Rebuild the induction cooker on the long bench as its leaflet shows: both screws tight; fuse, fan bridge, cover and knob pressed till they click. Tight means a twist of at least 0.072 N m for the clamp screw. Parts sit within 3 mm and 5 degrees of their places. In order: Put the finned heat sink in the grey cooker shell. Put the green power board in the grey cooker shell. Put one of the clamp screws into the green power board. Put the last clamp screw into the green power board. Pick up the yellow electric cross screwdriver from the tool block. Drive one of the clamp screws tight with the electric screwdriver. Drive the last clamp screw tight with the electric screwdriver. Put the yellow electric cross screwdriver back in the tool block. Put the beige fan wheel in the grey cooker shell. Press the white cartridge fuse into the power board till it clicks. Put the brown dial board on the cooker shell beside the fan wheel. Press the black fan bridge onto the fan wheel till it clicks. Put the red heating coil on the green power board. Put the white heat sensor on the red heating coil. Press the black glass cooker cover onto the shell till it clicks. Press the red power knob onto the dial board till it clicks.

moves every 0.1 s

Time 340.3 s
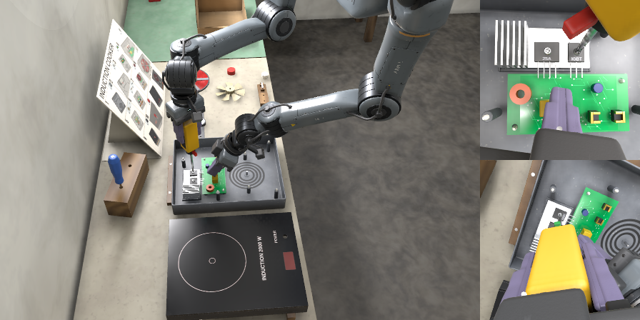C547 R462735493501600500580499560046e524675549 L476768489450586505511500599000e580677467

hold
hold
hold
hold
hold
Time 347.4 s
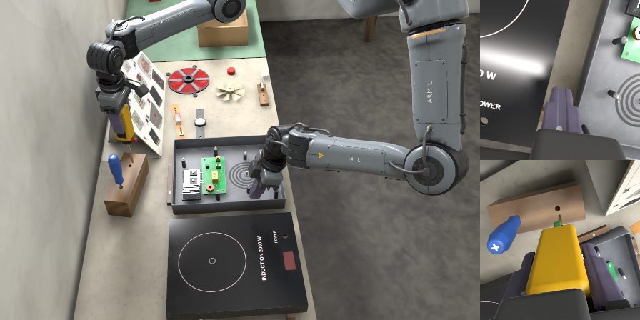C547 R417721490501600500517500599046e487654540 L509747447471596500484496599000e591661397

L531483461501493493500e522481483
R499499500500500500500 L532483461501493493500e518478481
L531482460501493493500e515476481
L530482460501492493500e513472479
L531483461501492493500
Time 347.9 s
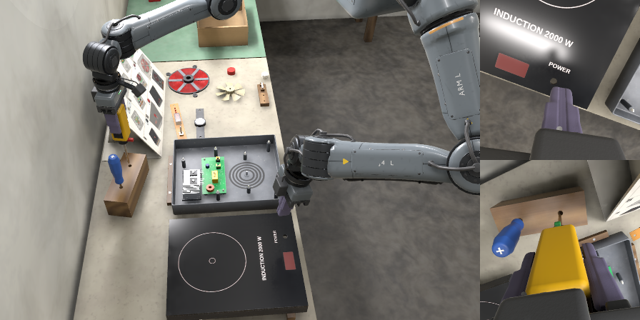C547 R416720490501600500514500599046e486652540 L526737426483599498470496595000e601647386

L531483461501493493500
L531482461502493493500
L530482461502493493500
L530483462501493493500
L524486469501494494500
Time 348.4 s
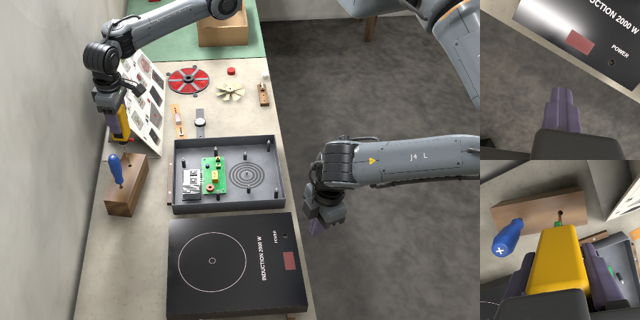C547 R416721490501600500514500599046e486652540 L544727404496600500457499590000e605623373

L517490478501496496500
L509494489500498498500
L503498496
hold
hold
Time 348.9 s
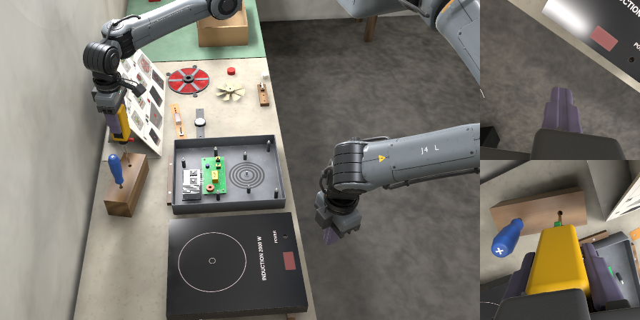C547 R416721490501600500514500599046e486652540 L548724398500600500454500589000e605613370

R500503500
R500507501500501501500
R500510501
R500511500
R500512499
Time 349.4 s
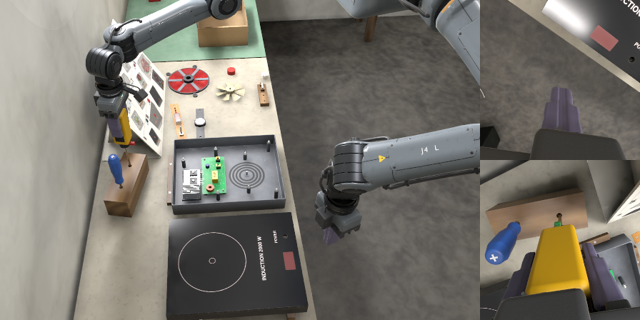C547 R416725491500600500515500599046e486652540 L549724398500600500454500589000e605614370

R500515500
R500517500
R500517499499500500500
R499516499
R499515500
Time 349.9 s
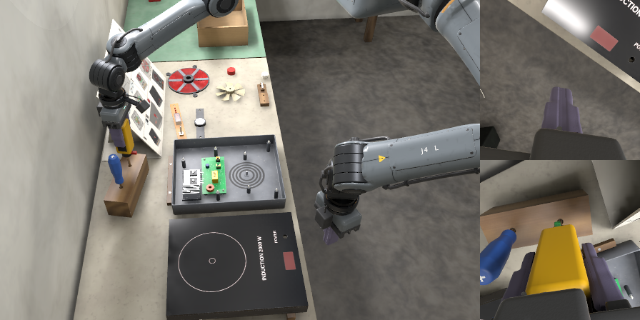C547 R416735491500600499515501599046e484650539 L548724398500600500454500589000e605614370

R500511500
R500508499
hold
hold
R499499500
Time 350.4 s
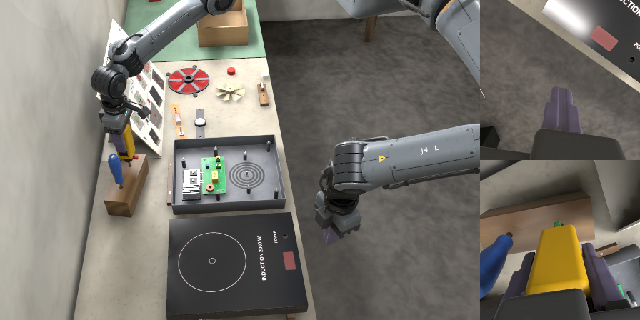C547 R416739490500600499515501599046e482648537 L548724398500600500454500589000e605614370

hold
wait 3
R500500500500500500510
R500500500500500500508
hold
hold
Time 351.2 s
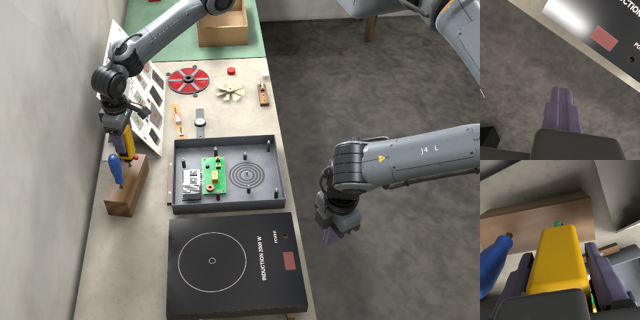C547 R416739490500600499515501599056e482647537 L548724398500600500454500589000e605614370

hold
hold
hold
R500500500
hold
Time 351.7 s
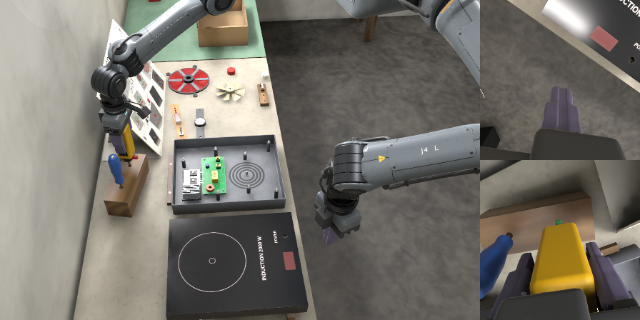C547 R416739490500600499515501599054e482647537 L548724398500600500454500589000e605614370

hold
hold
R500491500
R500480500
R501468501
R504460503
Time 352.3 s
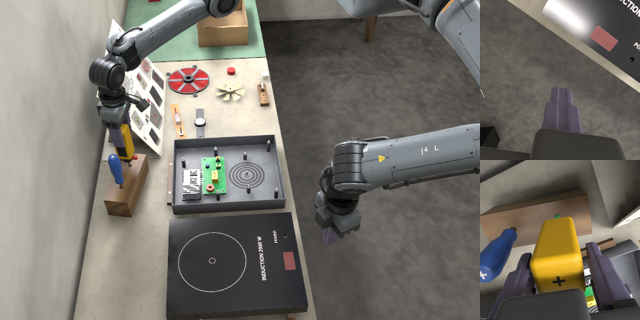C547 R416731491500600499515501599054e485652540 L548724398500600500454500589000e605614370

R510465508e516517506
R517476514500501499500
R524489522500502499500
R531500528501503500500
R536509532501503500500
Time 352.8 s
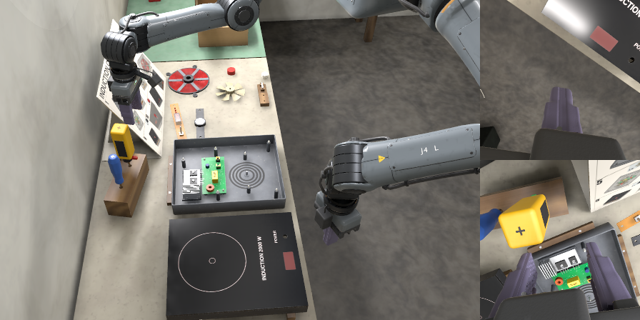C547 R426719500499600499518501598054e500665544 L548724398500600500454500589000e605614370

R539513533500503499500
R539514535500503499500
R539514535501503499500
R537515536501503499500
R536515536500503500500e540510510
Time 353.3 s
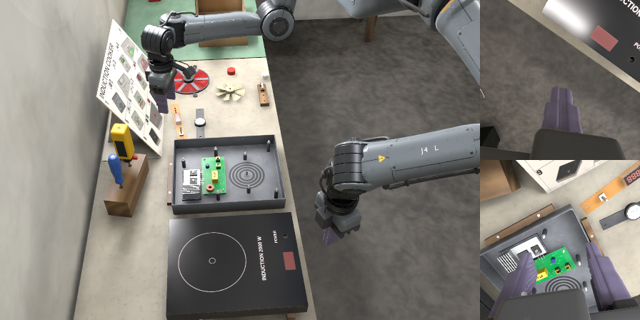C547 R447727519500600499524501597054e526676549 L548724398500600500454500589000e605614370

R535515538500503500500
R534516538500503499500
R533516538500503499500
R533515538501503500500
R531516540501503500500
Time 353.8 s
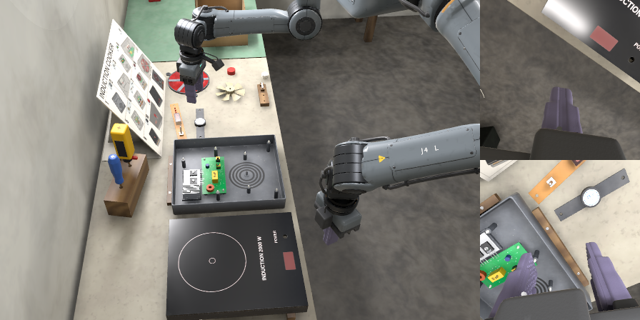C547 R466735540500600499529501596054e547678557 L548724398500600500454500589000e605614370

R528517542500504500500
R525517543500504500500
R523518544500503500500
R521518545500504500500
R521518546500504500500e516495530
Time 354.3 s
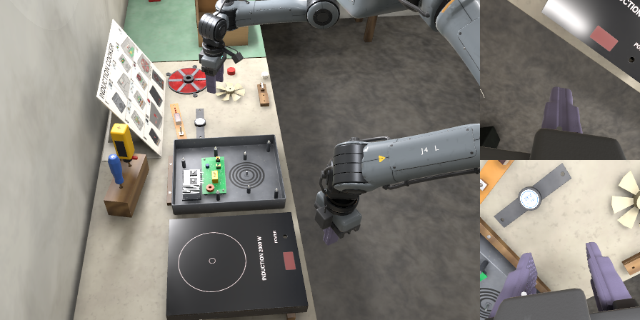C547 R480745565500600500536501593054e561677570 L548724398500600500454500589000e605614370

R518518546500504500500e513494534
R515519547500504500500
R513519547500504500500
R512520546500504500500
R509526538500503500500
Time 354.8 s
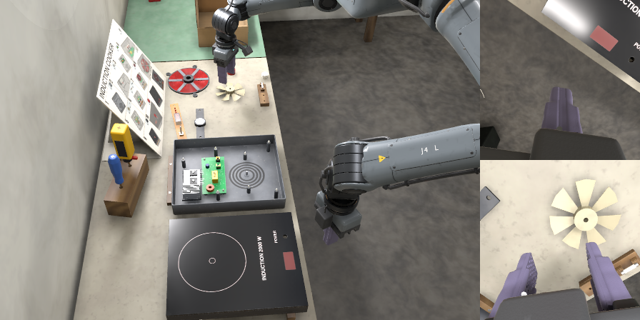C547 R488755590500600499543501590054e566673588 L548724398500600500454500589000e605614370

R507531527501502500500
R504528514
R502521505
R500511500
hold
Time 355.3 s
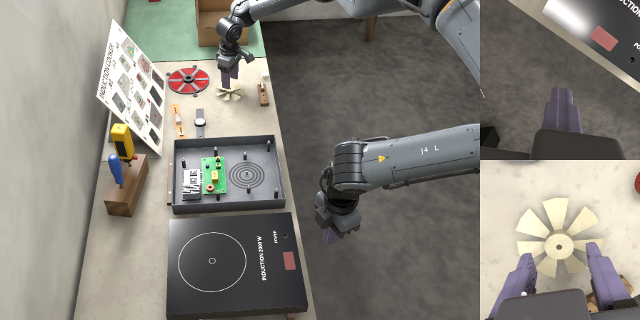C547 R490768598500600500545500589054e565671595 L548724398500600500454500589000e605614370

R500500500
hold
R500501500
R500505499500501500500
R500510499
R500514499
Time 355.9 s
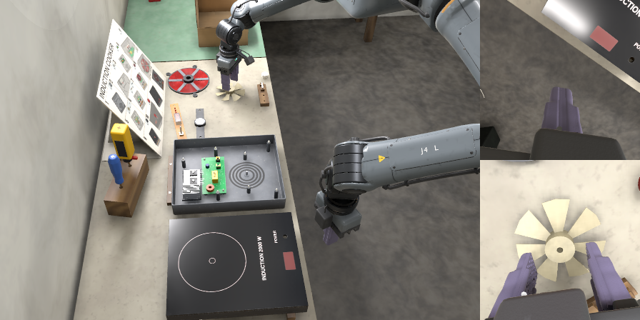C547 R490771598500600500546500589054e564671596 L548724398500600500454500589000e605614370

R500516500
R500513500
R499508500
R500504500
hold
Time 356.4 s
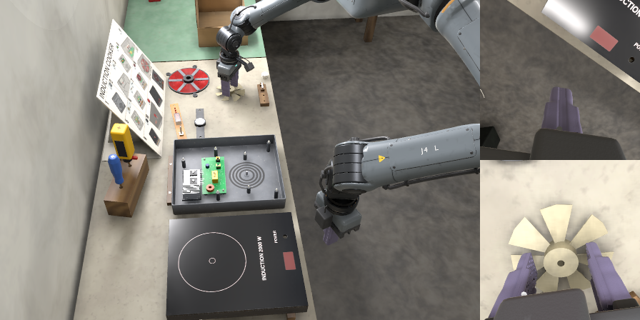C547 R490776598500600500545500589054e562671596 L548724398500600500454500589000e605614370

hold
R500500500500500500460
R500500500500500500460
R500500500500500500460
hold
R500500500500500500460
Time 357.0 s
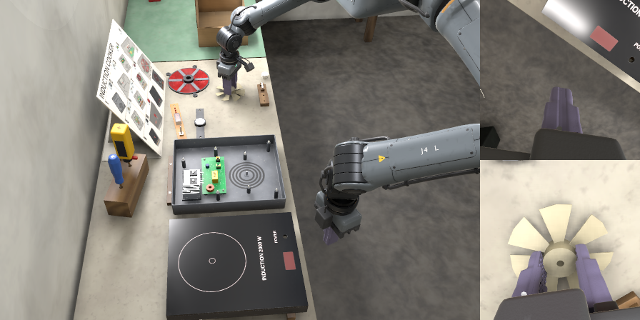C547 R490777598500600500545500589033e562671596 L548724398500600500454500589000e605614370

hold
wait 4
R500491500
R500480499
R501470496
R501464491
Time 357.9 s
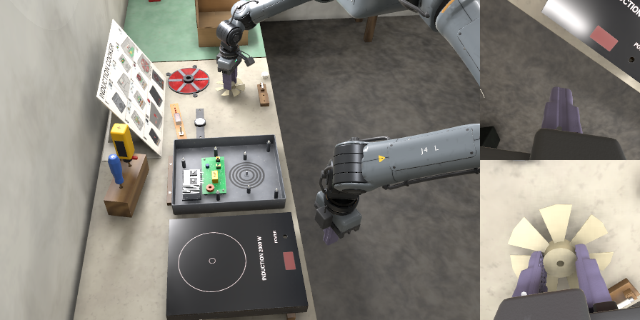C547 R490768597499600500545500589033e565671595 L548724398500600500454500589000e605614370

R502468481
R503478471e509502484
R505488460e509501487
R506495452499501500500e509499491
R507499448
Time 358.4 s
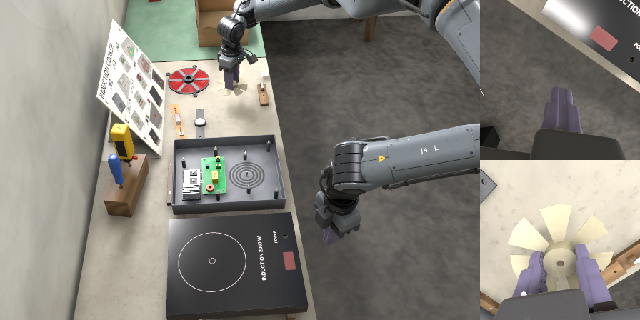C547 R493758579500600500546500589033e572671587 L548724398500600500454500589000e605614370

R506500448
R506500448500500500500
R507500448
R507500448
R506500448500501500500
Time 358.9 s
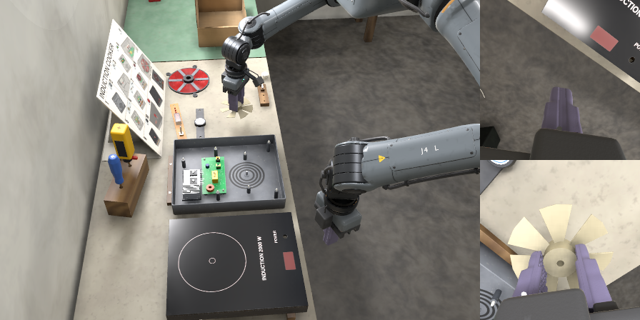C547 R496758550500600500546500589033e570671590 L548724398500600500454500589000e605614370

R506500447
R507500447
R507499448
R506499448499500500500
R506500448
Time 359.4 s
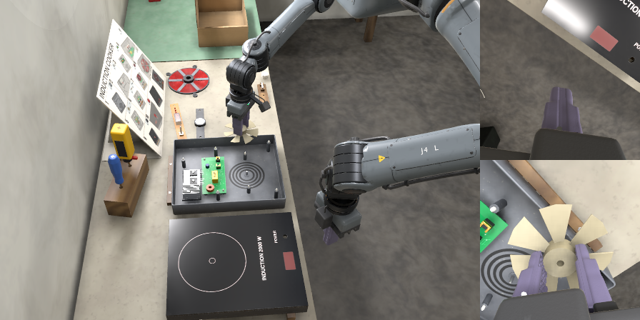C547 R500758521500600500547500588033e557675586 L548724398500600500454500589000e605614370

R507500448
R506501450500501500500e475507475
R505504455e477505474
R504513466
R503523479
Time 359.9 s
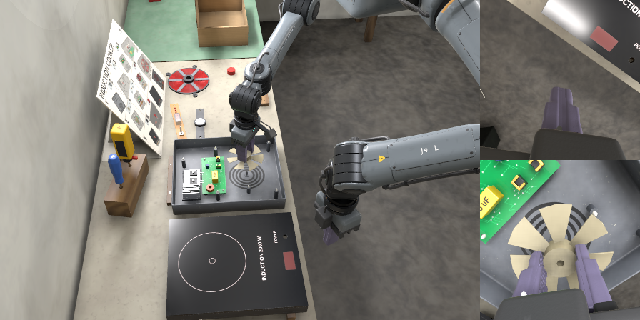C547 R503761496500600500548500588033e544679572 L548724398500600500454500589000e605614370

R502523491
R500517497
R500510500
hold
hold
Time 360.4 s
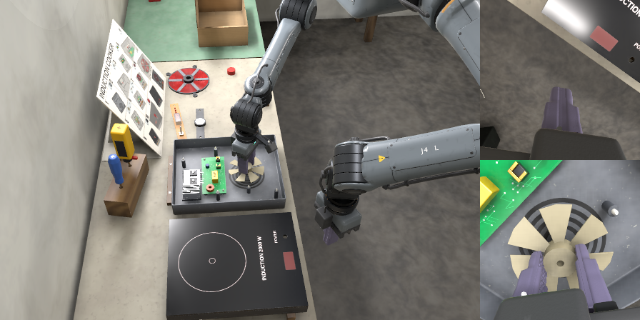C547 R503769494500600500548500588033e542679568 L548724398500600500454500589000e605614370

hold
R501503501
R502506502
R501507501
R500507500
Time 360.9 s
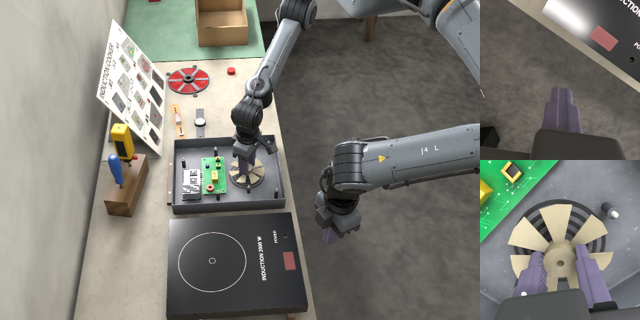C547 R504771494500600500548500588033e542679568 L548724398500600500454500589000e605614370

R500506499
R500506500
R500506501
R500506501
hold
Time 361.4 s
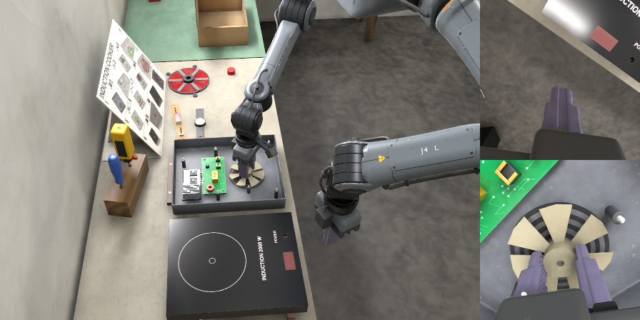C547 R504774494500600500548500588033e541679567 L548724398500600500454500589000e605614370

hold
hold
R500500500
R500500500500500500515
hold
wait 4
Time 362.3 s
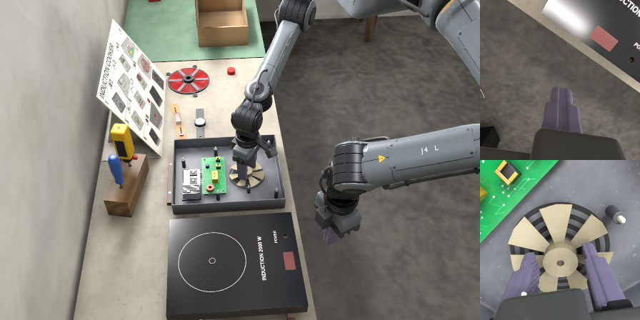C547 R504774494500600500548500588048e541679566 L548724398500600500454500589000e605614370

hold
hold
R500491500
R500482502500500500497
R502476510500503500500
R503475520500506500500
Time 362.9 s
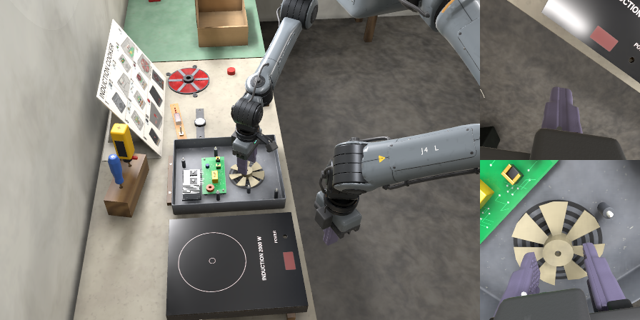C547 R504767496500600500550500587045e544679571 L548724398500600500454500589000e605614370

R506484534500509499497
R507494545500512499500
R509500551500513500497e525491535
R508501552501513500500e526488533
R507501552501514500497
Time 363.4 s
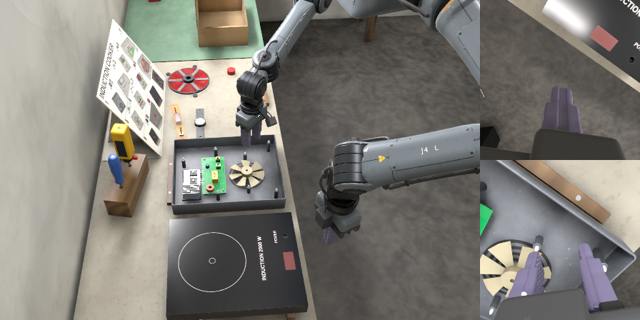C547 R508763520500600500567500574039e558675588 L548724398500600500454500589000e605614370

R508501551500514500500
R509501551500513500497 L500500500
R508500552500514500500
R508500551500514500497e532484508
R508500551501513500500e529485504
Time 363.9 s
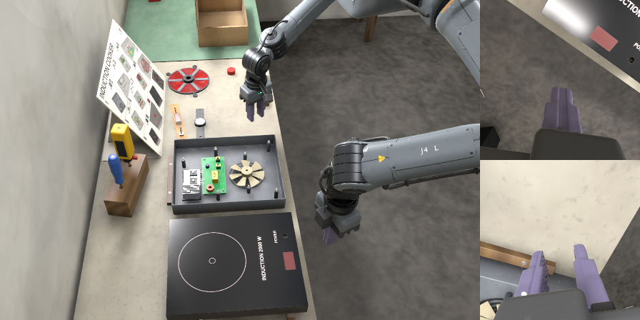C547 R512763548501600499584500554030e578666595 L548724398500600500454500589000e605614370

R507500552501513501497e528486496
R508501551500514500500e526487491
R509501551500514500497e520491489
R508500551501514500500
R508500551501514500496
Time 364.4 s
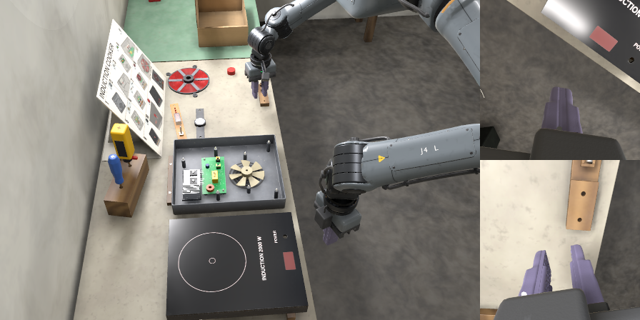C547 R517763577500600500596500530024e591660590 L548724398500600500454500589000e605614370

R508501551500513500500
R507501550500513500500e500501496
R507502546500512500500
R504507530500508500500
R502512512
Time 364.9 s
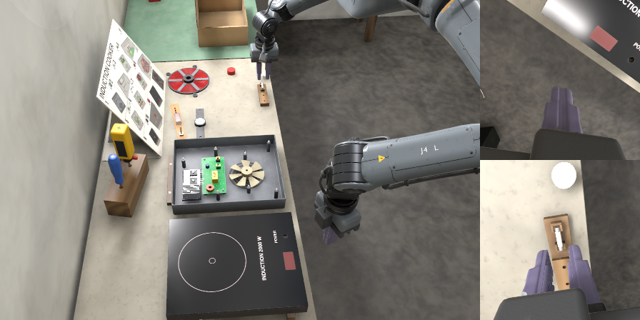C547 R520765602500600499600500508020e591661587 L548724398500600500454500589000e605614370

R500509502501501500500
hold
R500500500
hold
R500501500
R499506499500499500500
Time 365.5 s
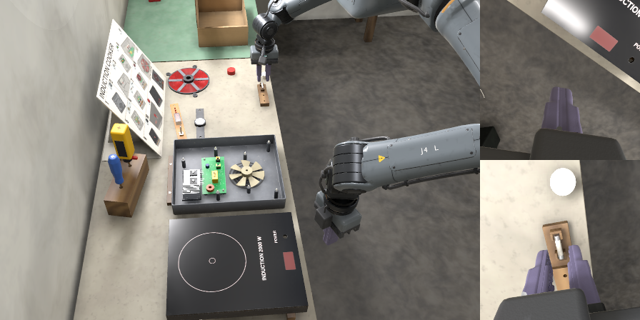C547 R521767602500600500600500507020e590661588 L548724398500600500454500589000e605614370

R499510499500498500500
R499512499
R499512500500499500500
R500510500
R500507500
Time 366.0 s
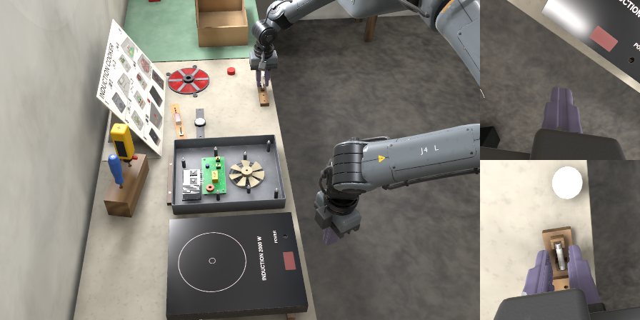C547 R520773602500600500600500509020e587663589 L548724398500600500454500589000e605614370

R500504499
hold
hold
R500500500500500500497
hold
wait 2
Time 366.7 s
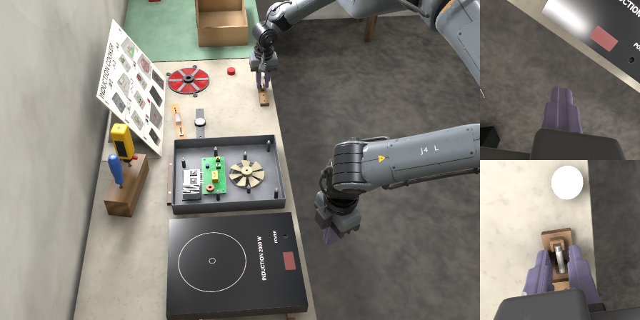C547 R520775602500600500600500509018e587663589 L548724398500600500454500589000e605614370

R500500500500500500497
hold
R500500500500500500497
hold
R500499500500500500497
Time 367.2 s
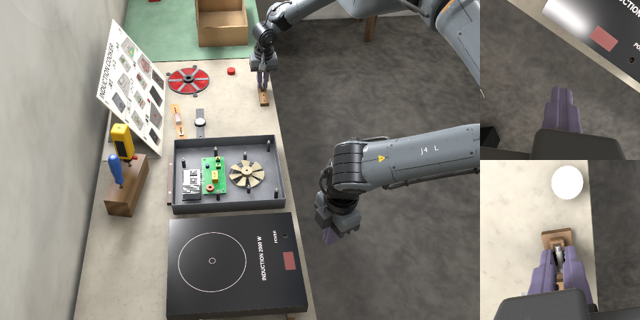C547 R520775602500600500600500509012e587663589 L548724398500600500454500589000e605614370

hold
R500500500500500500497
hold
hold
hold
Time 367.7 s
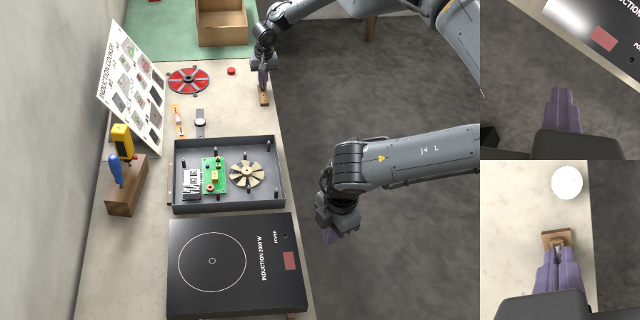C547 R520774602500600500600500509005e587663589 L548724398500600500454500589000e605614370

R500492500
R499482499500500500506
R498473495e510494496
R496468489e510495493
R491475477e506499488
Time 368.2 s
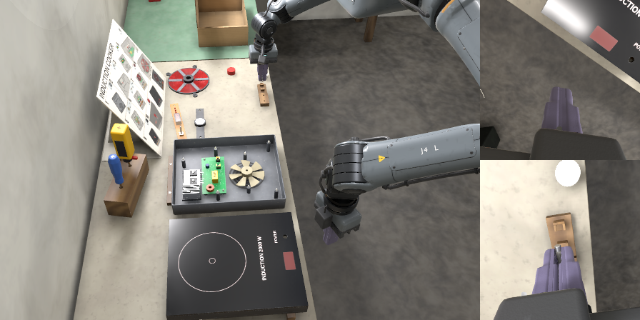C547 R519763599500600500600500509005e591661587 L548724398500600500454500589000e605614370

R487486467e501503488
R483494458e497505491
R482498454500501500500e493506495
R481500452e490507500
R481500453e486508504
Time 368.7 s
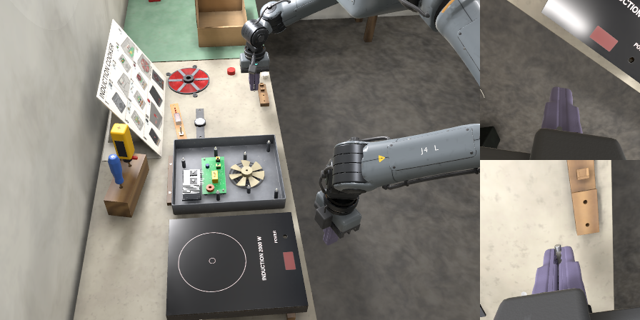C547 R510759577500600500600500508005e589663583 L548724398500600500454500589000e605614370

R481500453e483510505
R482500453e479511505
R482500453e475513504
R481500453e471514501
R481500453e469514497
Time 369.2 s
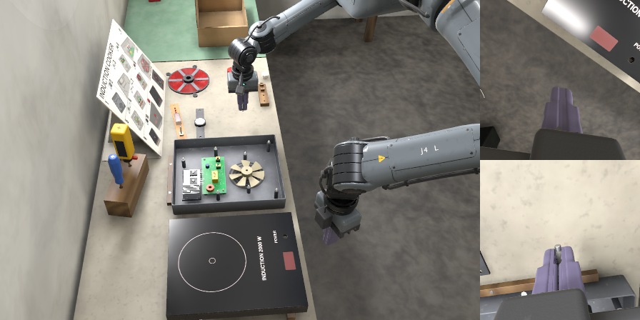C547 R500759551500600500600500508005e576670585 L548724398500600500454500589000e605614370

R481500452499501500500e468514492
R482500453e467513488
R481500453e467512484
R482500452e466511480
R482500452e467509476
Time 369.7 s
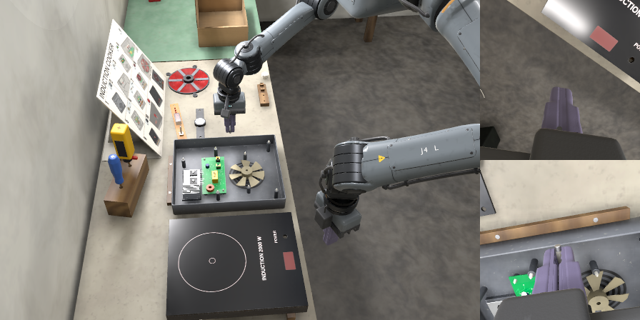C547 R490760524500600500600500507005e557677578 L548724398500600500454500589000e605614370

R482500453e468507473
R482502456500501500500e470505472
R487510467e476503475
R492519478
R496521490
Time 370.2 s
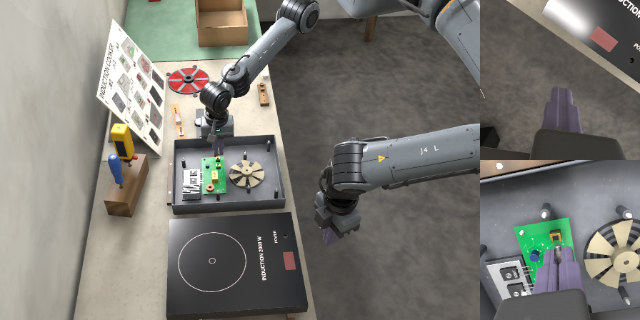C547 R482764504501600500600499506005e542679564 L548724398500600500454500589000e605614370

R499516497
R500509501
hold
R500500500
hold
